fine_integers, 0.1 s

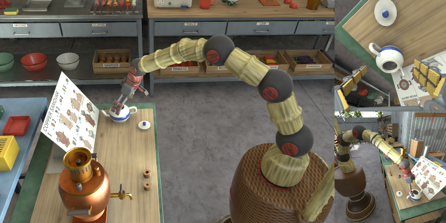R 755 -370 116, 36 -13 -92, 36 93 1, 132. Camera 458 771 1072, 4 -76 -65, -100 -8 3
75540,-36975,11638,5006,27090,-872,13200

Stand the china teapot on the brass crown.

75561,-36998,11339,5008,27090,-868,13200
